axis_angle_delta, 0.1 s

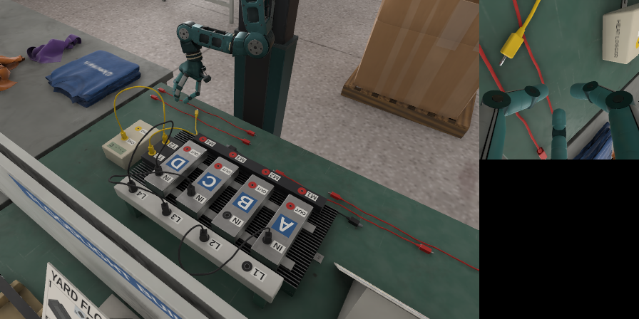R 231 -167 61, 60 -13 -79, 54 -66 52, 32, tips 0 -24 153, 21 12 153, -21 12 153. Base. Camera 918 548 769, -57 -36 -74, -55 83 3

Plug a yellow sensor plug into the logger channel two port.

position: -0.5 0.4 -0.1; rotation: 0.32 -0.08 -0.94 18.2; gripper: 3.2; thumb: 0.0 0.0 0.0; index: 0.0 0.0 0.0; middle: 0.0 0.0 0.0
base: 0.0 0.0 0.0
